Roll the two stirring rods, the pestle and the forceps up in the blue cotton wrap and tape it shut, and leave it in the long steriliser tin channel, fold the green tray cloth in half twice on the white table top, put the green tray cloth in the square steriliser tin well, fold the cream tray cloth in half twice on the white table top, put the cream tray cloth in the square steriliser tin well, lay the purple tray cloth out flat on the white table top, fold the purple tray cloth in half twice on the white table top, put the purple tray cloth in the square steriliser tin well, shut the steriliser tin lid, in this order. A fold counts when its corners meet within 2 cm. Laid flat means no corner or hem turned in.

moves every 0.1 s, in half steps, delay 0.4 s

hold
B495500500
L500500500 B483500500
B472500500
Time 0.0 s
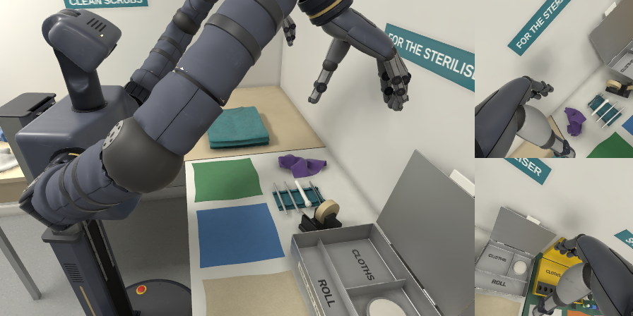C534 R544547369500600500600500494096t515488623i521606624m504606625r487607622l472604602e470550332 L520553483500600500400500506096t515512623i521394624m504394625r487393622l472396602e454550537

B469500500
B478500500
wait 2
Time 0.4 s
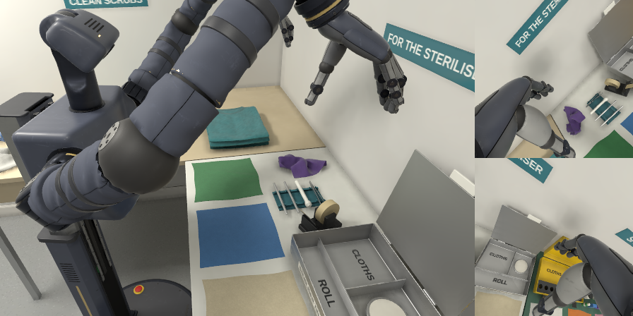C534 R541549369499600500600501494096t515488623i521606624m504606625r487607622l472604602e467550333 L517554483499600500400499506096t515512623i521394624m504394625r487393622l472396602e451550537

hold
hold
hold
hold
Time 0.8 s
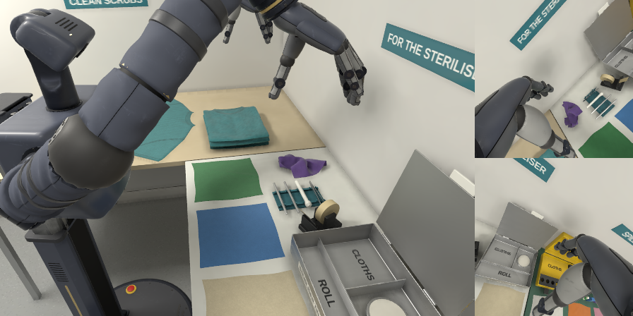C534 R529546370501600500600499494096t515488623i521606624m504606625r487607622l472604602e457550333 L505552484501600500400501506096t515512623i521394624m504394625r487393622l472396602e442550538

hold
hold
hold
hold
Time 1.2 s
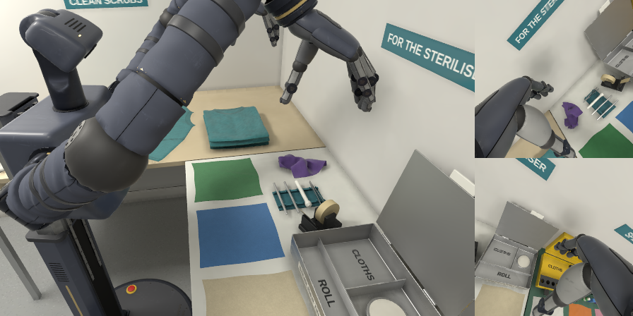C534 R531547369500600500600500494096t515488623i521606624m504606625r487607622l472604602e458550333 L508553484500600500400500506096t515512623i521394624m504394625r487393622l472396602e442550538

R494494501 L494494501
R492482501e500486500 L494484501e500486500
R498470500e500470498 L498470500e500470500
R502458500e500458500 L502458498e500458500
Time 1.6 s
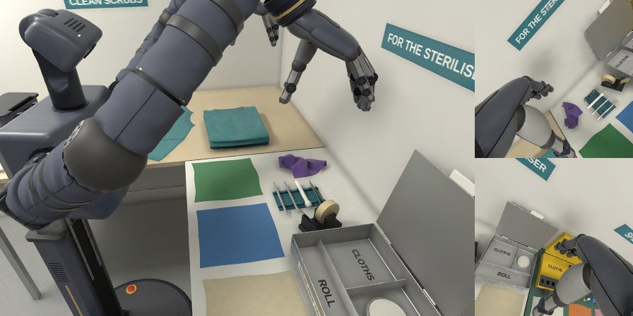C534 R532548369500600500600500494096t515488623i521606624m504606625r487607622l472604602e458550333 L509554484500600500400500506096t515512623i521394624m504394625r487393622l472396602e442550538

R502450500e501452506 L502450498e502454496
R500450500e499454506 L500450500e502454496
R498456500e500458502 L498454500e500458498
R498458500e500460500 L498458500e500460500
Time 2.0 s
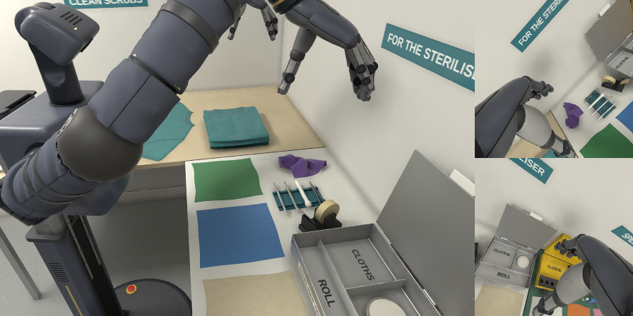C534 R531543369500600500600500494096t515488623i521606624m504606625r487607622l472604602e458547333 L508549484500600500400500506096t515512623i521394624m504394625r487393622l472396602e442547538

R500460500e500460500 L500460500e500460500
R502462500e500460498 L500462500e500460502
R502464500e500460496 L500462500e498460502
R500470500e501466492 L500470500e499464506
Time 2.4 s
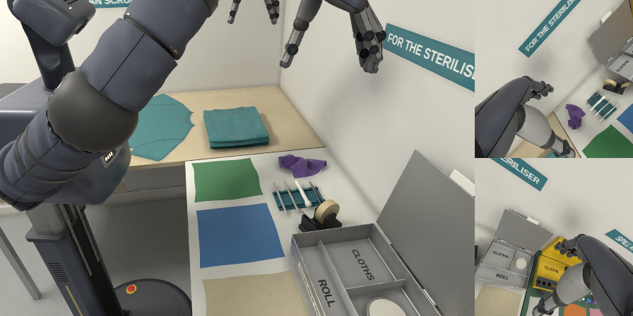C534 R531532369500600500600500494096t515488623i521606624m504606625r487607622l472604602e458537334 L508538484500600500400500506096t515512623i521394624m504394625r487393622l472396602e442537537

R498484500e501480492 L498484500e498480504
hold
hold
L502500500
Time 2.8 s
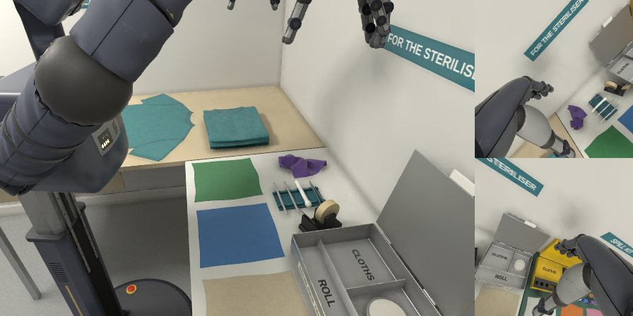C534 R532524369500600500600500494096t515488623i521606624m504606625r487607622l472604602e458528334 L508529484500600500400500506096t515512623i521394624m504394625r487393622l472396602e442528537

hold
Lt500499500i500501500m500502500r500502500l500501501
L502508498t500490501i500510501m500510500r500510500l500507504
L510522497t500489501i500513501m500512500r500512500l500508504
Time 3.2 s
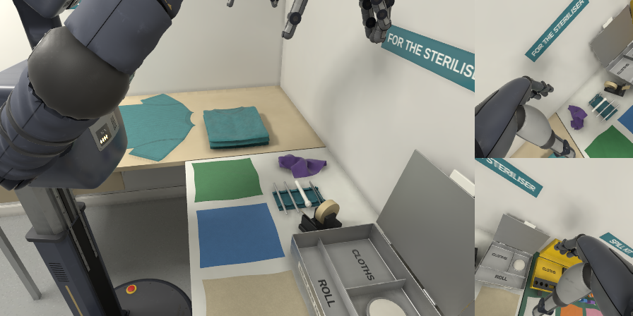C534 R531523369500600500600500494096t515488623i521606624m504606625r487607622l472604602e458525333 L508529484500600500400500506096t515512623i521394624m504394625r487393622l472396602e442525538

L522542496500498500500t500485501i500514501m500512500r500512500l501508504
L530558495500496500500t500487500i500512500m500512500r500512500l501509504
L535574492500496500500t500487500i500511500m500512500r500512500l500508503
L541584492500494500500t500488500i500511500m500512500r500512500l500510502e515524509
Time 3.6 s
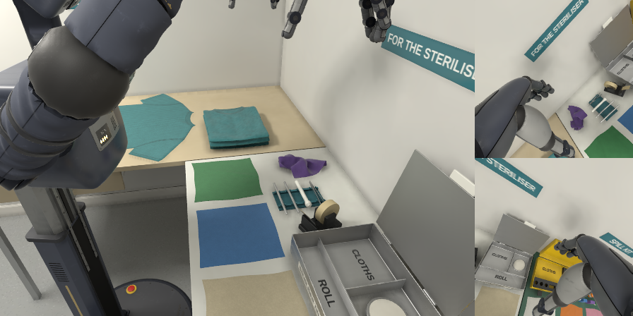C534 R531523369500600500600500494096t515488623i521606624m504606625r487607622l472604602e458525333 L508530483500600500400500506091t515506624i521401625m504400625r488399622l472399604e442526538

L543590490t500488500i500512500m500512500r500512500l500513501e515524507
L541590490500496498500t500490500i500512500m500512500r500512500l500511500e519526504
L541590490500494498500t500491500i500506500m500510500r500507500l500510500e522526502
L543590490500494500500t500498500i500505500m500505500r500505500l500503500e524526500
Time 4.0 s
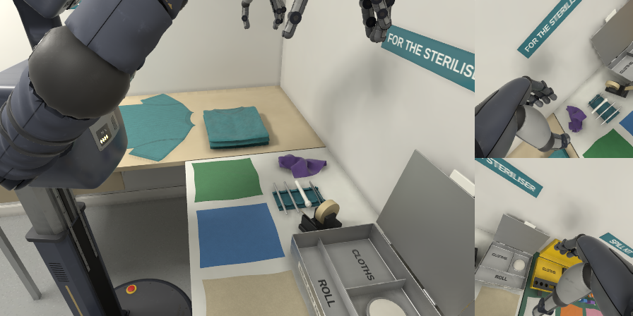C534 R531523370500600500600500494096t515488623i521606624m504606625r487607622l472604602e458525333 L515544482500600500400500503059t515490624i521417626m504415625r488415622l472411609e445530540

L543590490500496500500t500498500m500503500r500503500l500504500e528526495
L543590490500496500500m500501500l500503500e527526493
L541590490500494498500t500493499i500505499m500503500e527524491
L541590492500494498500t500499500i500501500m500501500e529526489
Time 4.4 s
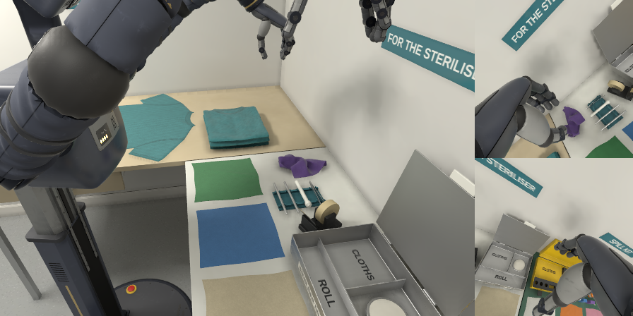C534 R531522370500600500600500494096t515488623i521606624m504606625r487607622l472604602e458525333 L525564480500600500400500499035t515478624i521428626m504429625r488427622l472425610e449536540

L541590490500496500500t500499500i500499500e533528485
L543590490500496500500m500499500e536528480
L543588490500494498500e536528478
L543590492500494498500e536532476
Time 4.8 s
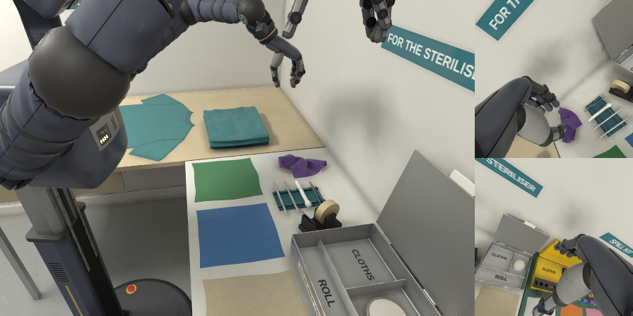C534 R532523369500600500600500494096t515488623i521606624m504606625r487607622l472604602e458525333 L534585477500600500400500495028t515475624i521433625m504431625r488430622l472428610e456541538

L541590492500496498500e536534474
L541590492500496500500e535536472
L543588490500494500500e537542468
L543590490500494498500e537544464
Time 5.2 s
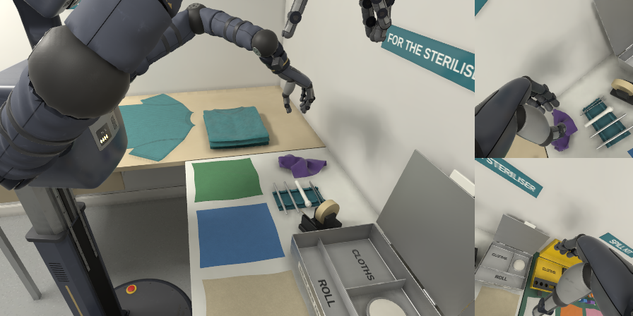C534 R531523370500600500600500494096t515488623i521606624m504606625r487607622l472604602e458525333 L544605475500600500400500491030t515476624i521431625m504431625r488430622l472428610e464547534

L543590490500494498500e532542462
L541590490e536548456
L541590492500496498500e532554457
L539590492500494498500e528558455
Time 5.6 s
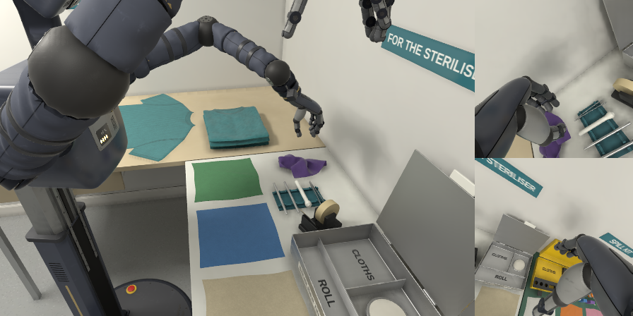C534 R531523370500600500600500494096t515488623i521606624m504606625r487607622l472604602e458525333 L553625473499600500401499488030t515476624i521431625m504431625r488430622l472428610e472556527

L531594493e523558453
L524596496e518560458
L516588498500498498500e510554465
L510576499
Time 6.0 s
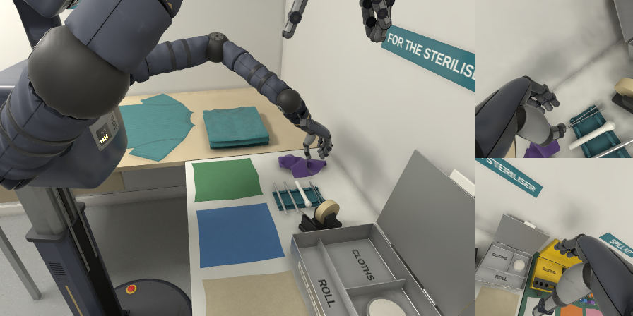C534 R531523369500600500600500494096t515488623i521606624m504606625r487607622l472604602e458525333 L563645471500600500401500484030t515476624i521431625m504431625r488430622l472428610e480566517

L506558499
L502540500
L502520502
L500506500
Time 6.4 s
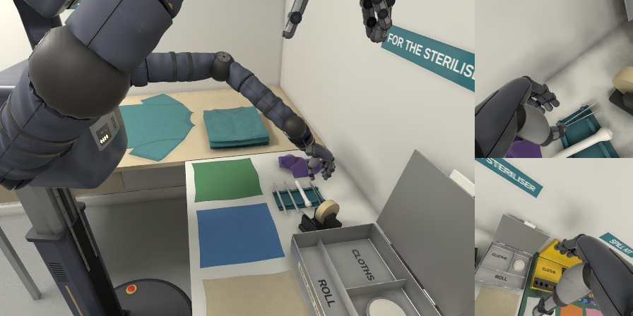C534 R532523369500600500600500494096t515488623i521606624m504606625r487607622l472604602e458525333 L567666470500600500401500483030t515476624i521431625m504431625r488430622l472428610e484579508

hold
hold
hold
hold
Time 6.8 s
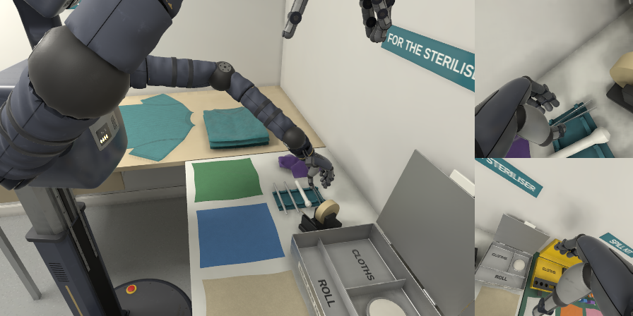C534 R531523370500600500600500494096t515488623i521606624m504606625r487607622l472604602e458525333 L568673470500600500402500483030t515476624i521431625m504431625r488430622l472428610e484586504

L500510500
L500522500
L498530500
L500532502
L498530500
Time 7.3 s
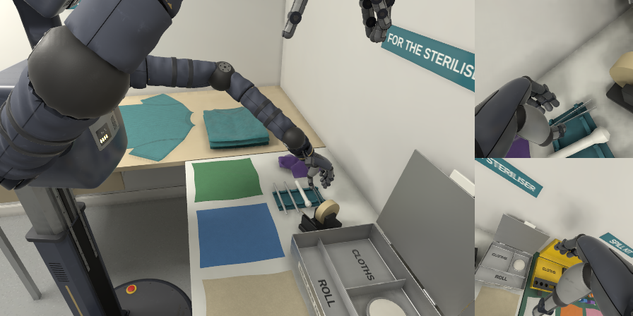C534 R531523369500600500600500494096t515488623i521606624m504606625r487607622l472604602e458525333 L568673470500600500402500483030t515476624i521431625m504431625r488430622l472428610e484586504

L500522500
L498512500
hold
hold
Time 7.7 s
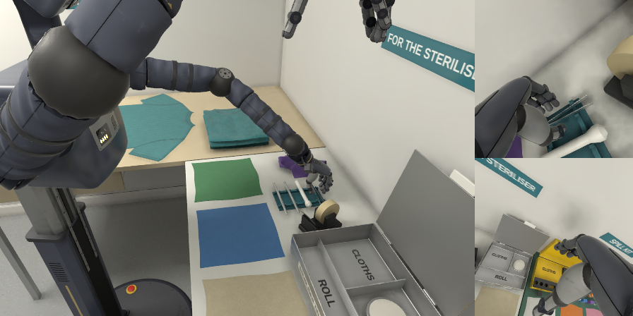C534 R531523369500600500600500494096t515488623i521606624m504606625r487607622l472604602e458525333 L568680470500600500402500483030t515476624i521431625m504431625r488430622l472428610e484590502

hold
hold
Lt500496500i500505500m500504500r500504500l500504500
Lt500495500m500505500r500505500l500505500
Li500506500m500505500r500505500
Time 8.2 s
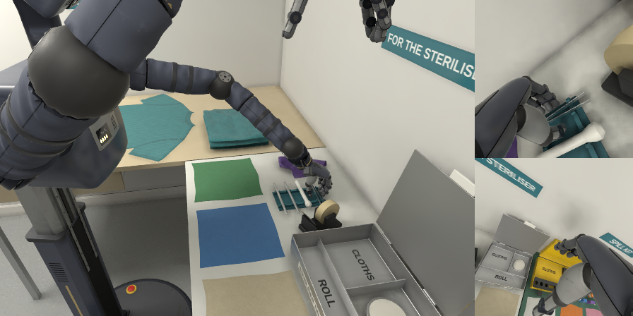C534 R531523370500600500600500494096t515488623i521606624m504606625r487607622l472604602e458525333 L568682470500600500402500483030t515476624i521431625m504431625r488430622l472428610e483593501

Lt500496500i500506500m500505500r500505500l500506500
Lt500496500i500506500m500505500r500505500l500506500
Lt500496500i500506500m500505500r500505500l500506500
Lt500496500i500506500m500505500r500505500l500507499
L500500500t500496500i500506500m500505500r500505500l500507500
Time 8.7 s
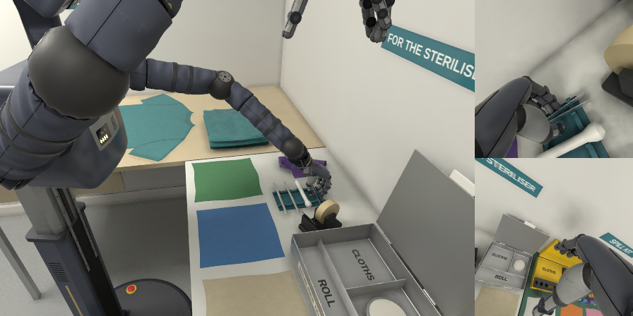C534 R531523369500600500600500494096t515488623i521606624m504606625r487607622l472604602e458525333 L568682470500600500402500483020t515471624i521436626m504436625r488435622l472433610e483593501

Lt500496500m500505500r500505500l500506500
Lt500501500i500501499m500506500r500505500l501505500
Lt500496499i500504498m500501499r500508500l501505500
Lt500491497i500506498m500501499
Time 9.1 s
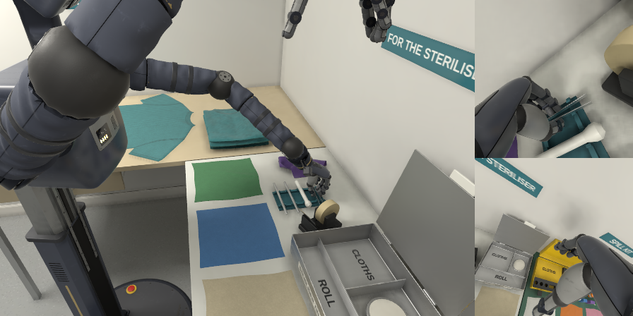C534 R531523369500600500600500494096t515488623i521606624m504606625r487607622l472604602e458525333 L568682470500600500402500483009t515467624i521443626m504442626r488441622l472441609e483593501

Lt501485496i499507498r500504500
Li499508498m500502499r500502499
Lr501503499
hold
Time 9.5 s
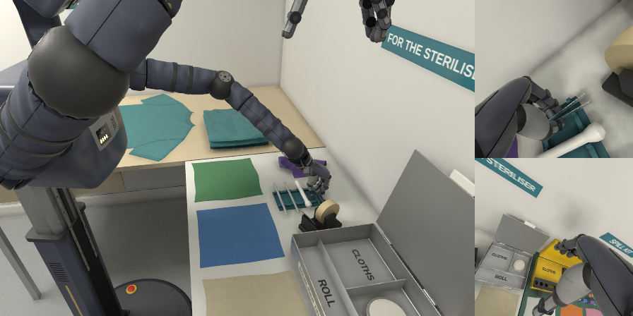C534 R531523369500600500600500494096t515488623i521606624m504606625r487607622l472604602e458525333 L568682470500600500402500483008t515468625i521445625m504445626r487448622l473448610e483593501

Lr501504498
Lt500487496
hold
L500498500
L500486500
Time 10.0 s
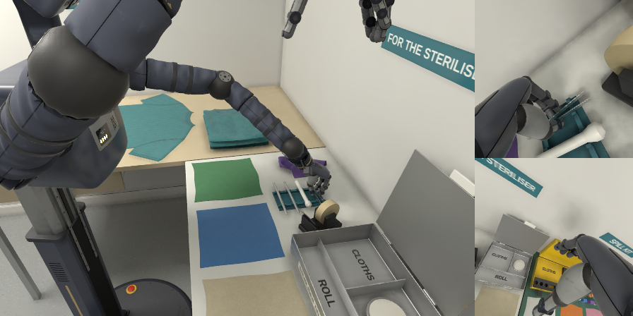C534 R531523369500600500600500494096t515488623i521606624m504606625r487607622l472604602e458525333 L568682470500600500401500483006t516466625i521445626m504445625r488449623l473449610e483593501

L500472500e505474508
L500458500
L494450497
L475452491m500501499r500502499
L452460485500502502500
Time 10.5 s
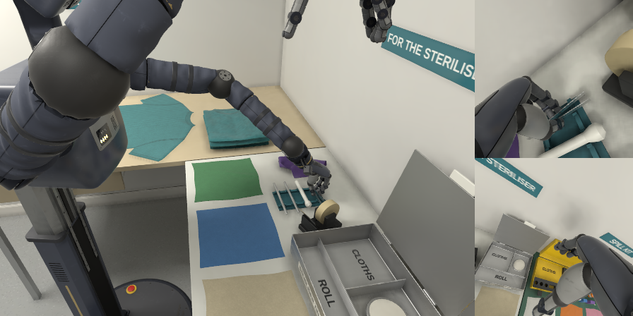C534 R532523369500600500600500494096t515488623i521606624m504606625r487607622l472604602e458525333 L568680470500600500401500483006t516466625i521444626m504446625r487449622l473449610e483592502

L431476475
L414492469500502500500e488478535
L408500465e487486531
L408500463500502502500e489492525
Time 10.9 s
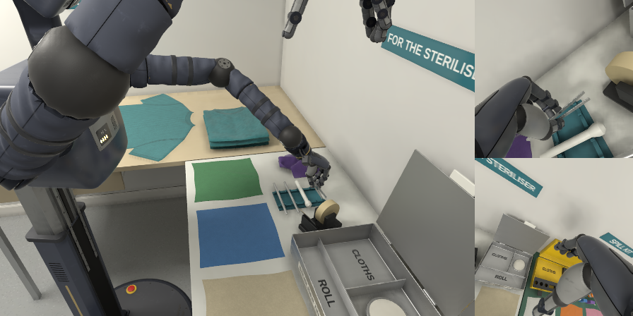C534 R531523369500600500600500494096t515488623i521606624m504606625r487607622l472604602e458525333 L564670468501600500401501483006t516466625i521444626m504446625r487449622l473449610e484584507

L408502461e492498517
L409504459500502502500e497500506
L413508455e502506496
L416510448500502500500e507510485
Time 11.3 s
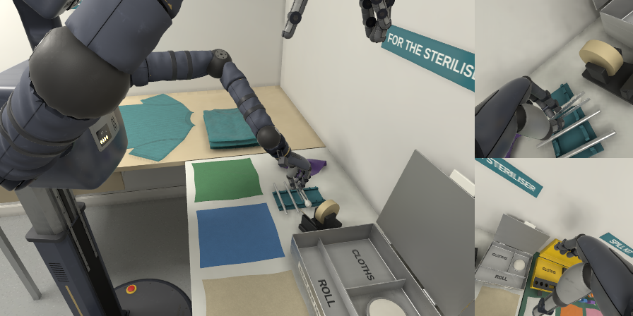C534 R531523369500600500600500494096t515488623i521606624m504606625r487607622l472604602e458525333 L545668462501600500401501484006t516466625i521444626m504446625r487449622l473449610e481579515

R500500498 L418512444
L422512442500502502500
L425514437500502502500
L429514435t499487496e516528444
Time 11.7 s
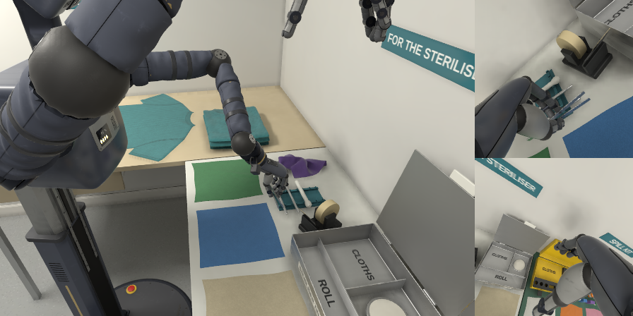C534 R531522370500600500600500494096t515488623i521606624m504606625r487607622l472604602e458525333 L526669453500600500401500486006t516466625i521444626m504446625r487449622l473449610e480579516

L431514435500502500500e516528436
L435518438e510534443
L455530456e503536455
L475540476e499532470
